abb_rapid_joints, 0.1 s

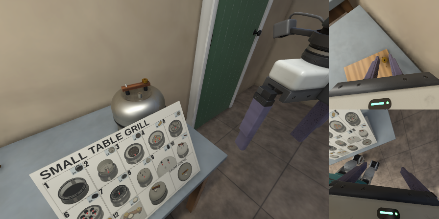R joints 131 48 -104 114 -59 95 -131, 369 -201 313, 0 0 -100, 26 -97 0, 128. L joints 74 81 -103 33 88 -57 62, 252 901 62, -9 46 -88, 98 21 1, 34. Torso joints 331. Base. Camera 155 9 550, 77 8 -63, 10 -99 0
T_ROB_R: MoveAbsJ [130.7,48.2,-104.3,113.8,-59.1,94.9,-131.4], vmax, fine, tool0;
T_ROB_R: g_MoveTo 128.0;
T_ROB_L: MoveAbsJ [73.9,81.4,-103.0,33.2,88.3,-56.5,61.6], vmax, fine, tool0;
T_ROB_L: g_MoveTo 34.5;
Set_torso [330.7];
Set_base [0.0,0.0,0.0];

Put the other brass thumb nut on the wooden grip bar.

T_ROB_R: MoveAbsJ [130.7,48.2,-104.3,113.9,-59.2,94.8,-131.4], vmax, fine, tool0;
T_ROB_L: MoveAbsJ [68.4,75.6,-108.1,24.7,98.8,-53.1,59.8], vmax, fine, tool0;
Set_base [-0.3,0.0,0.0];
